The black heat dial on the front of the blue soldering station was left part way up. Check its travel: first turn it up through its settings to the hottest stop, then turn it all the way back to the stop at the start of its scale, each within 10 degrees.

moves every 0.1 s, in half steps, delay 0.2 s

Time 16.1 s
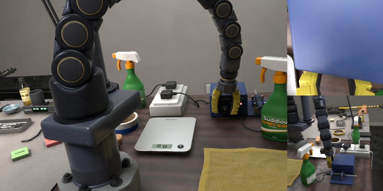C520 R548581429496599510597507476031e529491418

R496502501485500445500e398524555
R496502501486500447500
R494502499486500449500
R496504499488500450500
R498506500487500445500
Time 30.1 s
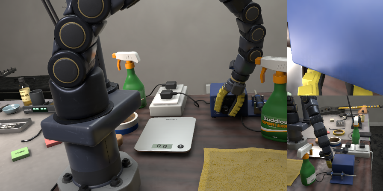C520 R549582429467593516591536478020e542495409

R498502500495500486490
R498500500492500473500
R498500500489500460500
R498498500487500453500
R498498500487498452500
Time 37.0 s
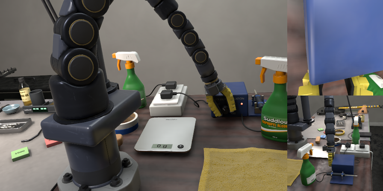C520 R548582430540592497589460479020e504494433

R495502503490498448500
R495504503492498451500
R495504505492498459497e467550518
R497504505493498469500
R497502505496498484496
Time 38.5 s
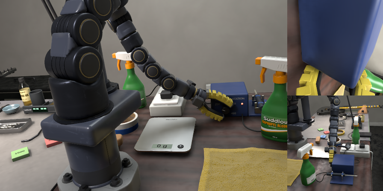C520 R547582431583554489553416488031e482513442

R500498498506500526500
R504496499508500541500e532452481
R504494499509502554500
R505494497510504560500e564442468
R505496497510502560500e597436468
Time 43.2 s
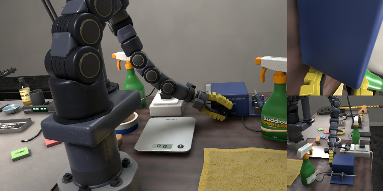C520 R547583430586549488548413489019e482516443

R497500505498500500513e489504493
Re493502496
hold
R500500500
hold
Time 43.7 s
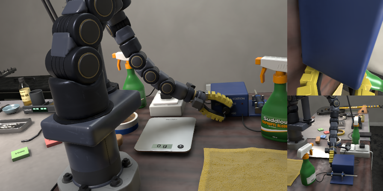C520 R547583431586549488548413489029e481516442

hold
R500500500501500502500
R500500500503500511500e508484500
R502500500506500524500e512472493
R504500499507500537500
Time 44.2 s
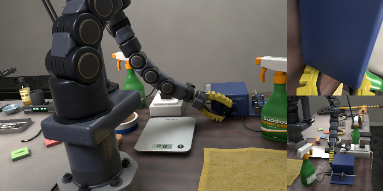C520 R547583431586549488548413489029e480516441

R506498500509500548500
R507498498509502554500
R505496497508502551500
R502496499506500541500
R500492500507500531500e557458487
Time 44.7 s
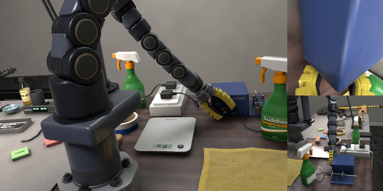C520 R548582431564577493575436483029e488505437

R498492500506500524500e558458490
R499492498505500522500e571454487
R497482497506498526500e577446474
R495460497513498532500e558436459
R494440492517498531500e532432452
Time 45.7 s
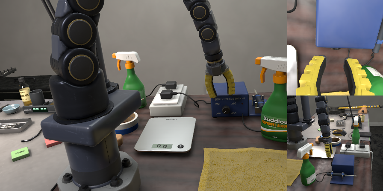C520 R546566428518598512596485478029e514474422

hold
R500500500
hold
hold
hold
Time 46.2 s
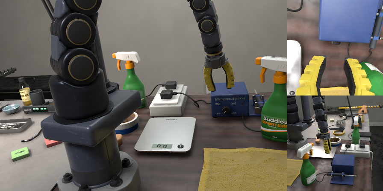C520 R545561427517597514597486478029e513471419

hold
R500500498
hold
hold
hold
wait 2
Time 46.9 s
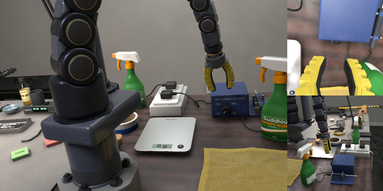C520 R545561427517597514597486478029e513470419

hold
hold
hold
hold
hold
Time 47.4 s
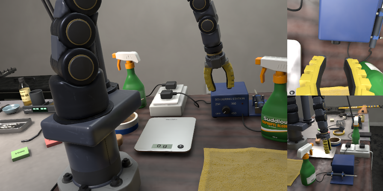C520 R545561427517597514597486478029e513470419

done
